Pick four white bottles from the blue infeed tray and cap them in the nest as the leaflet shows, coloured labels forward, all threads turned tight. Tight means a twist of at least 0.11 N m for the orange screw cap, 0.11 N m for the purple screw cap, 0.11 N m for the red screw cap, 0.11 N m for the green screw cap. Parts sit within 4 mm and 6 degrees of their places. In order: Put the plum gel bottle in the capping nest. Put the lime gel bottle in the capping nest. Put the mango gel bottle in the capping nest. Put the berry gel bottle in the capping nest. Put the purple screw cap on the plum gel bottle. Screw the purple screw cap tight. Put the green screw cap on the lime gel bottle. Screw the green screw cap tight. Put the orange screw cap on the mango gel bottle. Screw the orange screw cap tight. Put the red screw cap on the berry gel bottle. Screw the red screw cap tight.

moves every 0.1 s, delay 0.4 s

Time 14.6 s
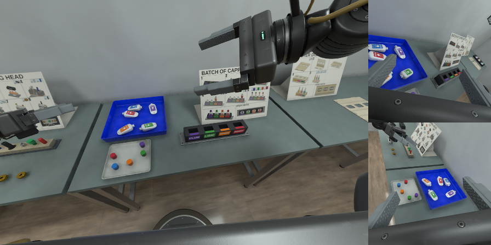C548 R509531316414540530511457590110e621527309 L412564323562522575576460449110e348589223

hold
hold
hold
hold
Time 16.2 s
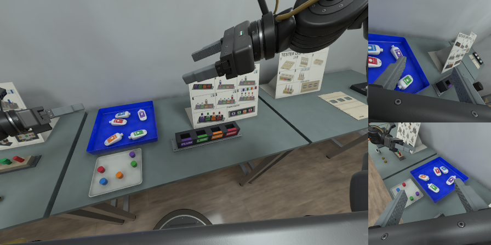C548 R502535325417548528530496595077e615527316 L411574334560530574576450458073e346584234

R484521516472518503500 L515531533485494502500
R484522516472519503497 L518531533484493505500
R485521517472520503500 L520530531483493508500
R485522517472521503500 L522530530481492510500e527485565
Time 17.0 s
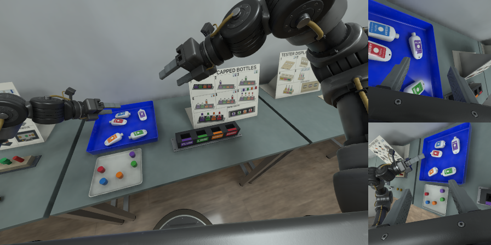C548 R488552340426563524567564538064e595532326 L422601362546562564583444495066e359586275

R486523514475521503500 L520523518482490517500e548442551
R485524514475522503500 L517522516483489517500e559448547
R485525514475522502500 L514521514485490515500e560463538
R486525514475522502500e484504503 L511518511488492512500e556475528
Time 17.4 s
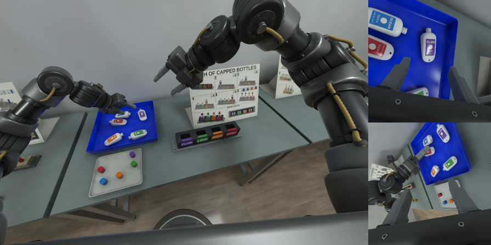C548 R482562346430569519568572491064e586537330 L431612372521586547592467520066e375569301

R485526513474523502500e484504502 L508515507492494509500e544485520
R485524513476523502500 L505509504495496506500e528492510
R486523511478521501500 L502504502
R488521510481519500500
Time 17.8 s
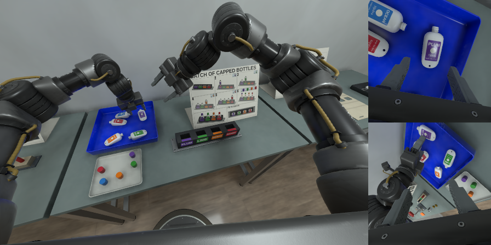C548 R475573353433573514555562444064e578542332 L437621379496596528592493538066e398552317

R491515507486514500500
R495509504491510500500 L500500499500500500500
R498504501 L501500499
hold
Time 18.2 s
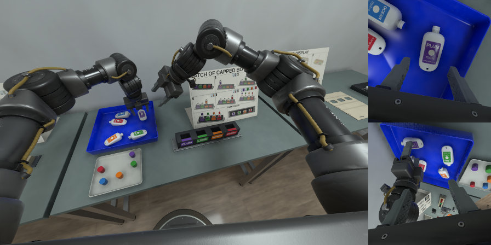C548 R470583358436576510532539413064e570546333 L438623380490597524591499541066e406550320

R500500500500500500500
hold
L500500500500500500492
L500504501
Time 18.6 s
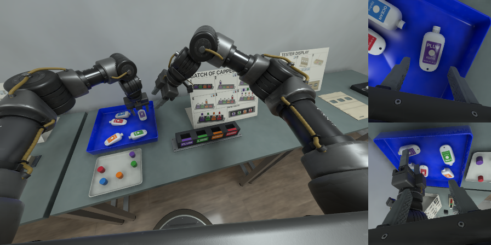C548 R468586359437577510524531408064e568548334 L439623380490597524591499541066e406550320

L499509502e503500501
L498516503500499500500e503500501
L498520504e505504502
L498521505e506503502
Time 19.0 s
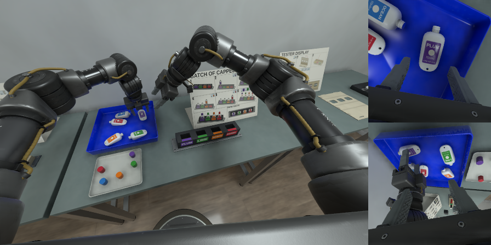C548 R468585359437577510524531408064e568548334 L439624380490597524591500541058e407550320

L498519504
L499512503500500500500
L499508501
L500504501
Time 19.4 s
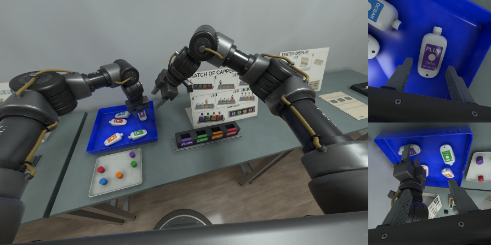C548 R468586359437577510524531408064e568548334 L438632382489597523591500542058e409551321

L500501500
hold
L500499500500500500460
L500499500500500500460
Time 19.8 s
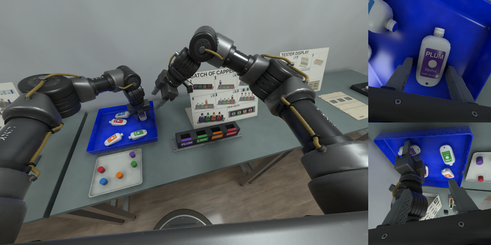C548 R468586359437577510524531408064e568548334 L437636383489597523591500542058e410553321

L500500500500500500460
L500500500500500500460
L500500500500500500490
L500500500500500500490
L500500500500500500490
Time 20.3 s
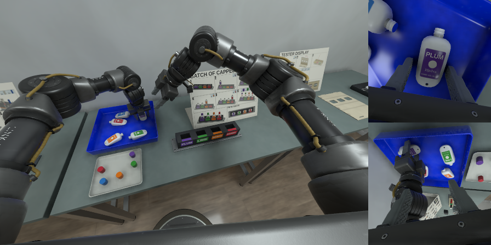C548 R468586359437577510524531408064e568548334 L437636383489597523591500542045e409553321

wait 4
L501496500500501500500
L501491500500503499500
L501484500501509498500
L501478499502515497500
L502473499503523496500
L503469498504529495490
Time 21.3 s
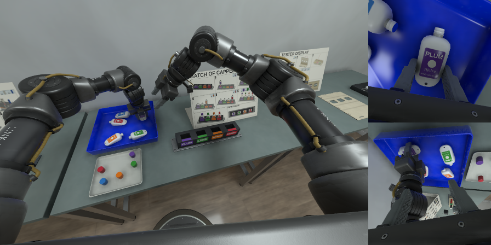C548 R468586359437577510524531408064e568548333 L438635383490597523591500541043e409552321

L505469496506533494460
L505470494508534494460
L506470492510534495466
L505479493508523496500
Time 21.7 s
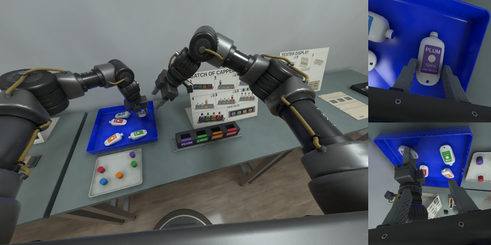C548 R468586359437577510524531408064e568548334 L438625383501596528599494516044e399546317

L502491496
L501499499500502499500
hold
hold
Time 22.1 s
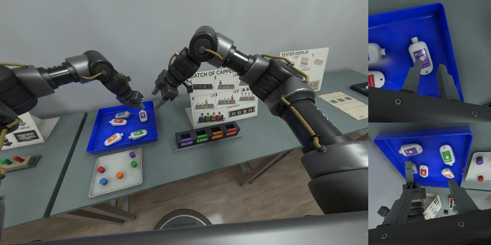C548 R468586359437577510524531408064e568548334 L441612380524591534593489466006e386542310

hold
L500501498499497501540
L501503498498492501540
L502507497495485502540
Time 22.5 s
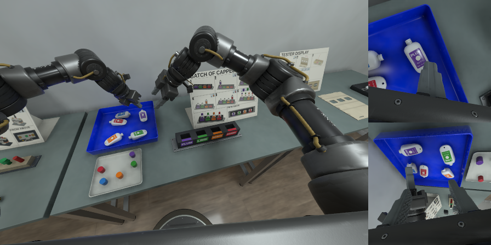C548 R468586359437577510524531408064e567548333 L441612380525591534592488464000e385542309

L501511497493479504540
L500514497493474505540
L499517497493471506538e529498514
L499517498494472506500e533492514
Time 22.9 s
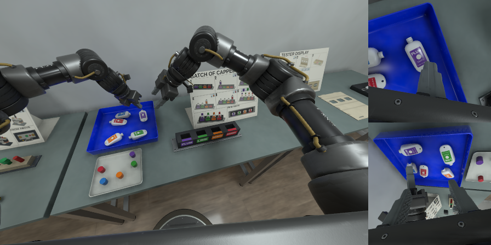C548 R468586359437577510524531408064e568548334 L441613379520592533596488475013e388542311

L498513500496475506500e533489512
L498509500498482505500e524494508
L499506499499488503500
L499502500
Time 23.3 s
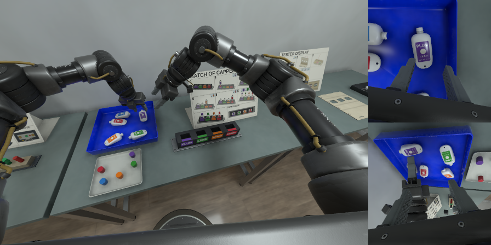C548 R468586359437577510524531408064e568548334 L441619378503596528599494511064e400541317

hold
hold
hold
hold
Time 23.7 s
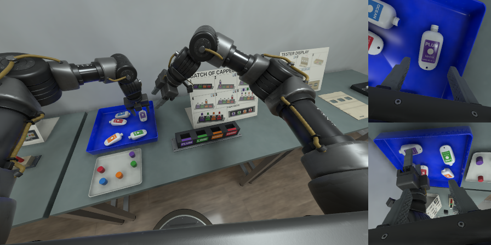C548 R468585359437577510524531408064e567548334 L440623378491597525594500534066e406540319

hold
L499505501500500500492
L499511502
L498518504
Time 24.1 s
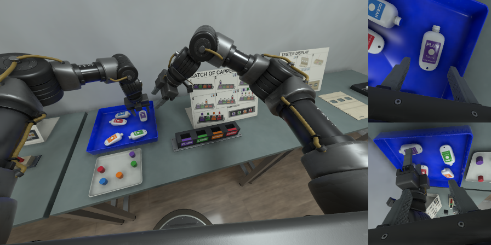C548 R468585359437577510524531408064e567548334 L440623378491597525594500534066e406540319

L498522506
L498522506
L499519504
L499513503
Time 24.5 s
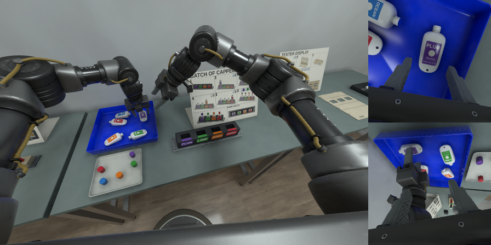C548 R468585359437577510524531408064e568548334 L440627379491597524594500534058e407543320

L499508501
L499503501
hold
hold
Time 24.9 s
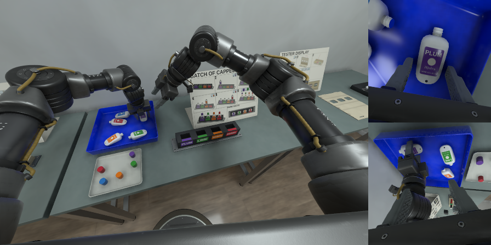C548 R468585359437577510524531408064e568548334 L439635381491597524594500534058e409548320

L501499500500500499460
L501499500500500499460
L500500500500500500460
L500500500500500500460
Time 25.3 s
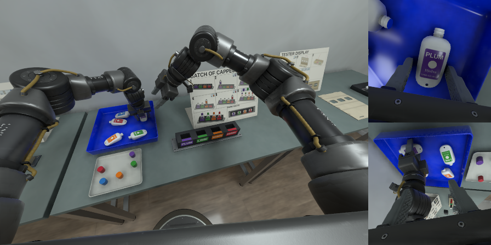C548 R468585359437577510524531408064e568548334 L439636381491597525594500534058e409549320

L500500500500500500490
L500500500500500500490
L500500500500500500490
hold
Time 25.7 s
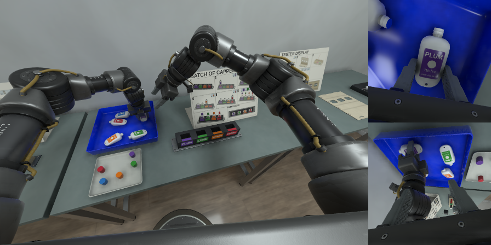C548 R468585359437577510524531408064e567548334 L439636381492597525594499534043e408549320

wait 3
L500497499
L500492499500502500500
L501484500501508499500
L502478500502515497500
L503473499503522495500
L503470499504528495500
L504469497506532494500
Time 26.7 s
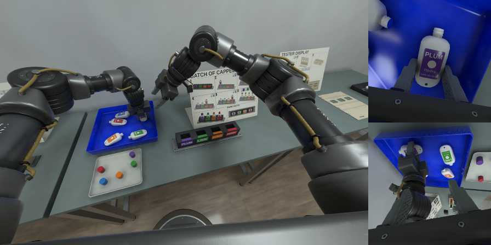C548 R468586359437577510524531408064e567548333 L439633381493597525596499530043e407547320

L505470496508533494500e467484481
L505471493510532495500
L506471490511532495500
L506474486513531495500
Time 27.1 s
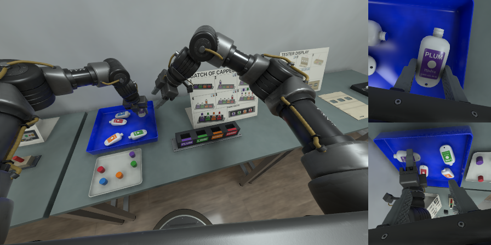C548 R468585359437577510524531408064e568548334 L441622381508595530600493497043e395540314

L508476483515531495500
L510482479516530496500
L512486476517529496500
L516490475520529496500
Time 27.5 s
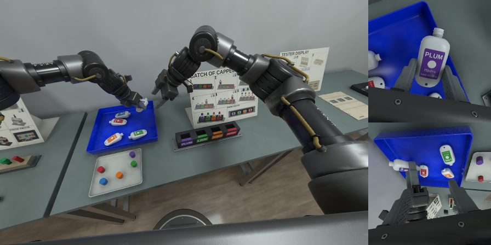C548 R468585359437577510524531408064e567548334 L443610378530589534586490451043e382536305

L518492477521527496500
L519493481520524497500
L518494486517520497500e490508491
L515495492513514498500
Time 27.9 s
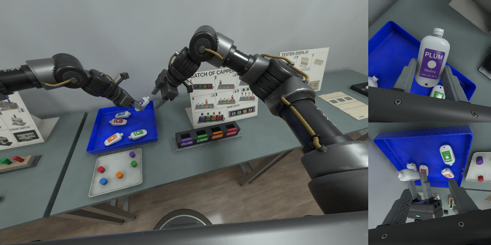C548 R468585359437577510524531408064e568548334 L447603369551578538557503418043e370538296

L510496496509509499500
L505497498504504499500
hold
L500500500
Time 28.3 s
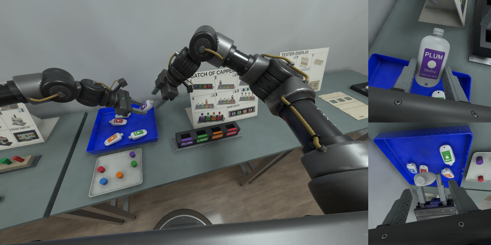C548 R468586359437577510524531408064e568548334 L455600361566565538528525407043e365543292

L500500500500500500500
R500501500500500500495
R496506500
R490511500500500500493
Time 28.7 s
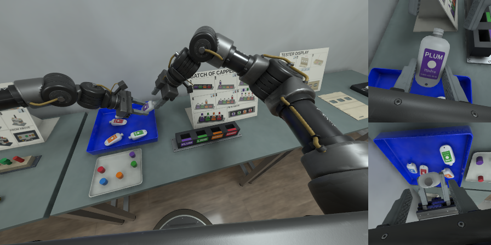C548 R468586359437577510524531408064e568548334 L457600361569562538524530408043e365543291

R485517501
R483520502
R487517502
R492510501
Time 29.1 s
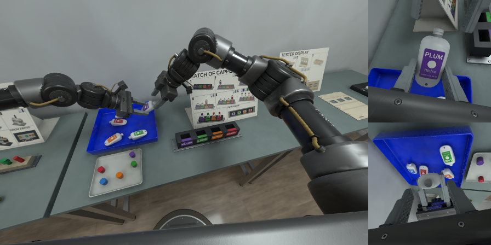C548 R466588359437577509524531408057e566550334 L457600361569562538523530408043e364543291

R497504501
R499501500
hold
R500499499500500499460
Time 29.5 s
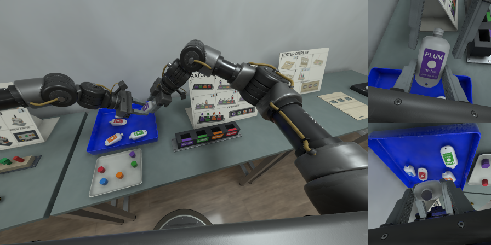C548 R461595360437577509524531408057e561553334 L457600361569562538523530408043e365543291

R500499499500500499460
R500500500500500500460
R500500500500500500460
R501500500500500500490
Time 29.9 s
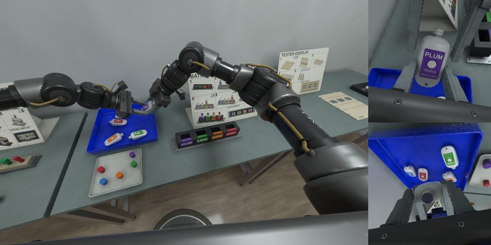C548 R461595360437577509524531408057e560553334 L457600361569562538523530408043e365543291

R500500500500500500490
R500500499500500500490
hold
hold
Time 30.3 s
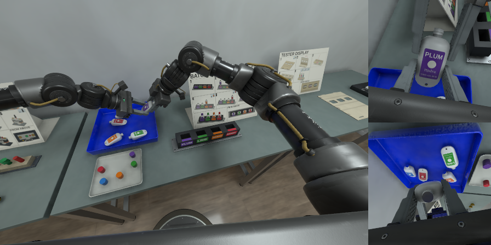C548 R460595360437577510524531408043e560553334 L457600361569562538523530408043e365543291

hold
hold
hold
L500499500500500500519
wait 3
L500501500
hold
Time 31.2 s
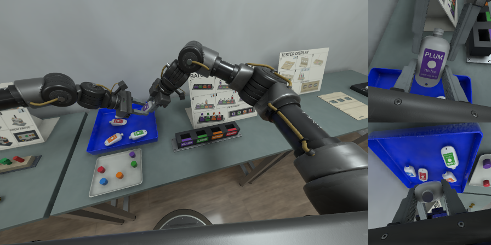C548 R460595360437577510524531408043e560553334 L457600360569562537523530408043e365543291

R502499500502498499500 L499500499
R506498498504496498500 L498498498
R514498495508491494500 L495497497499500501500
R522498492513486490500 L492497495498499502503
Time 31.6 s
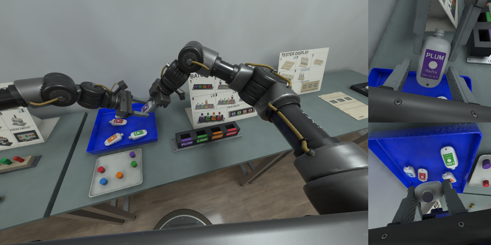C548 R460595360437577509524531408043e560553334 L457600361569562538523530408062e365543292

R528499488517481486500 L488500493495497504500
R532501485519477484500e512472498 L485505490492496506500
R534503482519474482500e513464496 L483511489489494509500
R534505482518474482500e511458493 L483519488486492511500
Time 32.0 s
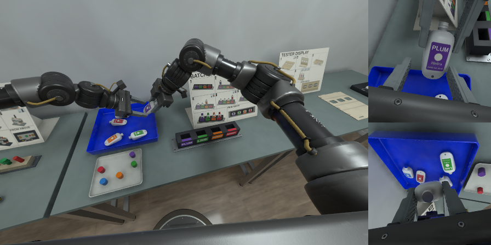C548 R466595358443581511538539416043e563549333 L455599360568564537523529407062e364542290

R534506482517473481500e507461492 L484525488484490514500
R534507482514473481500e502462490 L486528489484489515500
R533509481512472480500e498469491 L488529491485488515500
R532510482511472479500e494470490 L490529491485488515500
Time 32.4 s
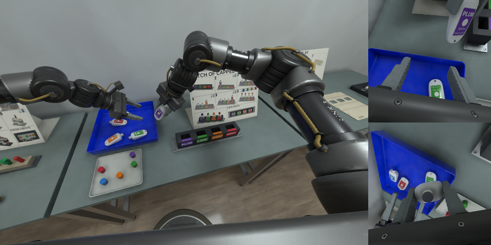C548 R479596351459589518574544449043e568535332 L448604355557576532529518406065e365538290

R529511483510473480500e490472490 L491526492487490514500
R526512485508475482500e488480492 L494521494490492512500
R520512488505480485500 L496516496493493509500
R512510492503486489500 L498510498495495506500
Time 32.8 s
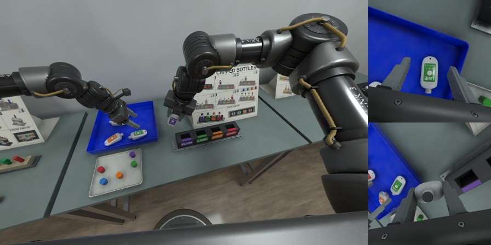C548 R493600343477595523596525492043e568521328 L442616351534592520542504410065e373534298

R506506497502492494500 L499506499497497504500
R502502499
hold
R500499499500500500500
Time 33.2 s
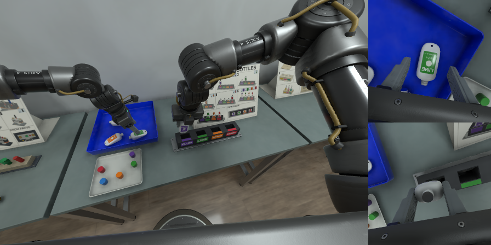C548 R502605338491596526597503523043e564516326 L440623349520597512551500414065e381533305

hold
R500502500 L500502500500501500493
R500506499 L501505500
R499512499499500500500 L502510501
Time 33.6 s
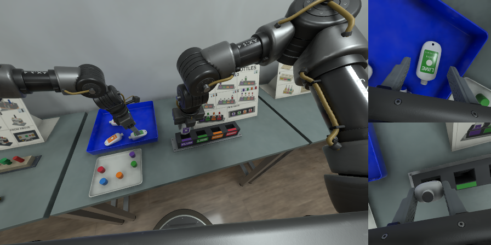C548 R503605338492596527597501525043e564516326 L440623349518598511552500415065e383533306

R499518499 L504514502
R500521499 L504517502
R501522500 L504518502501500500500
R501519500 L503516502
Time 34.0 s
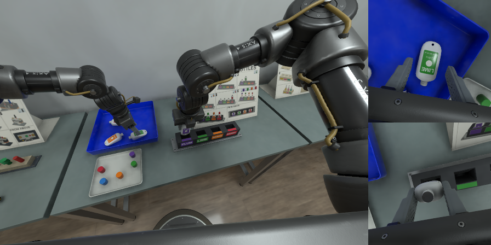C548 R502608338492596526597501525043e563518327 L441626349518598511551500414058e383535307

R500515500 L502514501
R500511500 L502511500
R500507500 L502507500
R500504499
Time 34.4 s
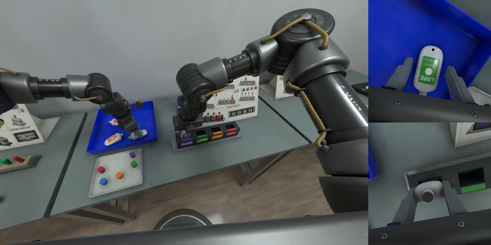C548 R502617338492596526597501525043e562525329 L442633350518598511551500414058e385540308

hold
hold
hold
L500500500500500500460
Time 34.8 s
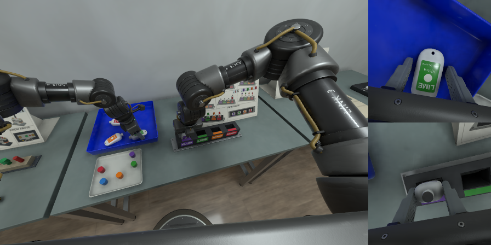C548 R502621338492596526597501525043e561527330 L443636350518598511551500414058e386542309

L500500500500500500460
L500500500500500500460
L500500500500500500460
L500500500500500500490
L500500499500500500490
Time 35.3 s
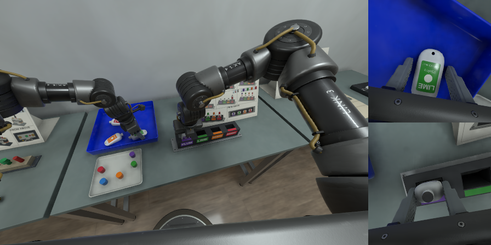C548 R502621338492596526597501525043e561527330 L443636350518598511551501414044e386542309

L500500499500500500490
hold
hold
hold
hold
R500500500500500500519
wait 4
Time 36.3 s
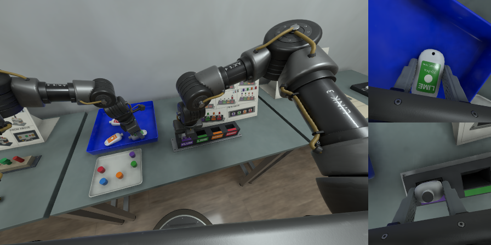C548 R502621338492596526597501525043e561527330 L443636350518598511551501414043e385542309

hold
R500498500 L500498500
R500495499 L500495500500499500500
R500490498 L500489500499494499500
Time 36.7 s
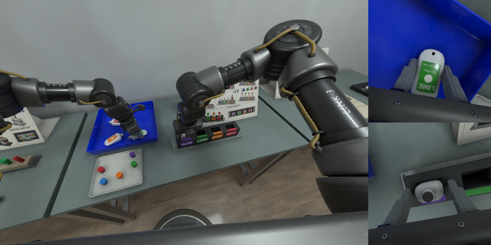C548 R502621338492596526597501525062e561528330 L443636350518598511551501414043e386542309

R501485498500501501500 L500484500499488498500
R500480498499504503500 L501481500498480496500e495490495
R499474499498507505500 L501481500497473495500
R496472501497511508500e515483494 L501481501496468494500
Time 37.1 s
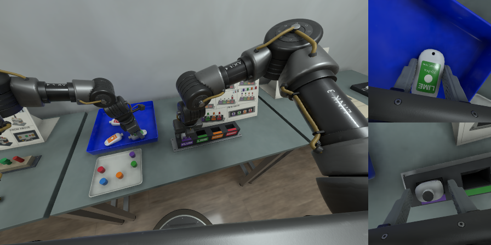C548 R502619337492596526597501525062e561526329 L443635350518598511553500415043e385541309

R493472503496516511500 L501481502496466493500
R490474505494519513500 L501481502496466492500
R487474508493520515500 L500481502496465492500
R485477511492521516500 L501482502495466492500
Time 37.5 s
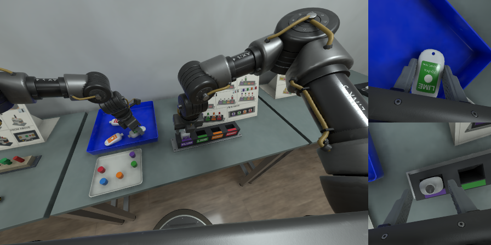C548 R502610337489596525598507518062e566520328 L443627351520597514577494436043e382538307

R483480513491522515500 L501481502495466492500e495494495
R480482514490521515503 L502481503495465491500e496492495
R479483514490521515500 L502481503495466490500
R478485515489521515500 L502483503495466490500
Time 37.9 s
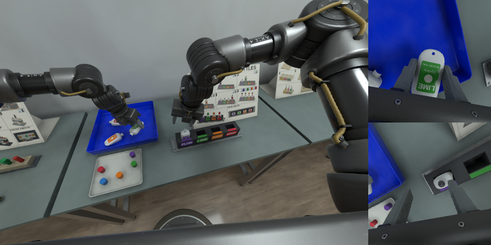C548 R497598340474594521595529485062e574519327 L443618352523595520597479488043e379537304

R477486516488520514500 L503482505494466490500
R476488516487520514500 L504483507494466489500
R476490516487519514500 L506485508494467488500
R476493516486519513500 L508487509494467488500
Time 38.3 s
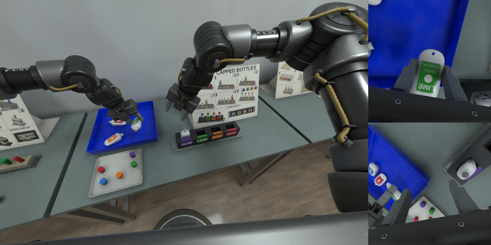C548 R489591346462591518580542456065e576522328 L444611353524594524590469531043e377534302

R476494515485518513500 L511490510494467488500e506498504
R478497513486516512500 L513493510494467488500
R482499511488514510500 L516494508494467487500
R486500508491510507500 L516495506494469487500
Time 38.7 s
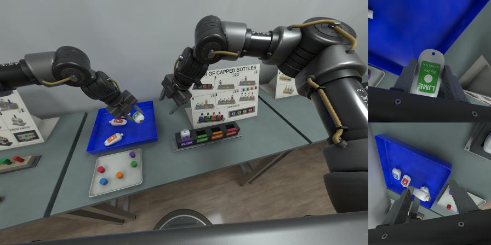C548 R479586353449585513554544428065e574529330 L446605356527592529557461572043e377534302

R491500505494506505500e498504501 L514495504494472488500
R495500502497504503500e498503501 L511495503495478490500
R498500501e501501500 L508495501497485493500
Re500500500 L505497501498491496500
